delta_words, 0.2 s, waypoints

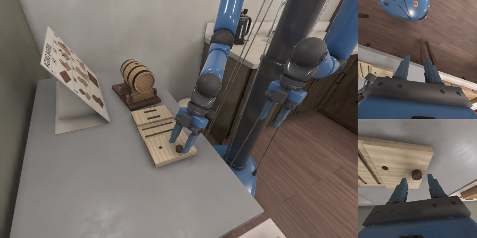R 44 461 431, -33 88 -34, 72 0 -69, 52. L 340 357 472, -9 99 -7, 62 0 -79, 40. Base. Camera 515, 6 63 78, 100 -9 0

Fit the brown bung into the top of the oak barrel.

R down 8 L right 0 B500500500
